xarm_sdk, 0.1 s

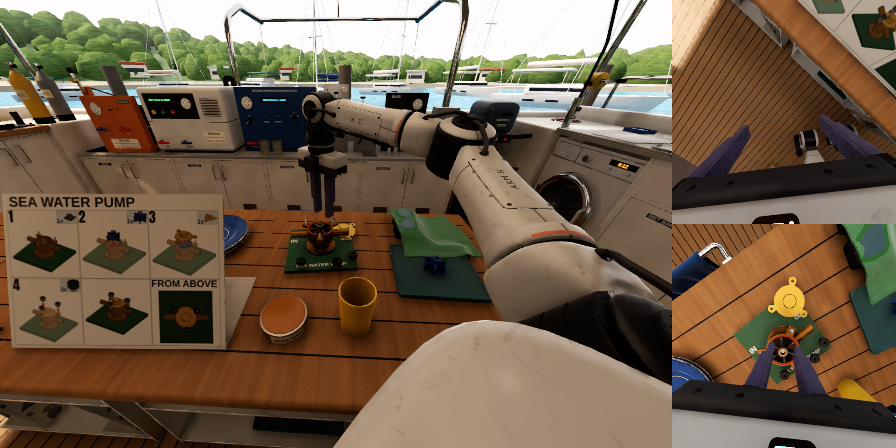R 543 -440 136, 0 -1 -100, -100 -4 0, 35. L 469 260 160, 0 0 -100, 0 -100 0, 128. Base. Head -46 33. Camera 132 -64 446, 58 -61 -54, -72 -69 0
right.set_servo_cartesian([543.1, -440.5, 135.8, -180.0, -0.3, -87.7])
right.set_gripper_position(229)
left.set_servo_cartesian([469.0, 260.1, 159.6, 180.0, 0.0, 0.1])
left.set_gripper_position(850)
base.move(0.0, 0.0, 0.0)
head.move(-46.1, 32.7)

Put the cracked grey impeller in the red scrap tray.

right.set_servo_cartesian([542.4, -425.5, 126.7, -180.1, 0.1, -87.7])
left.set_servo_cartesian([469.1, 260.0, 159.6, 180.0, 0.0, 0.1])
base.move(0.1, 0.0, 0.0)
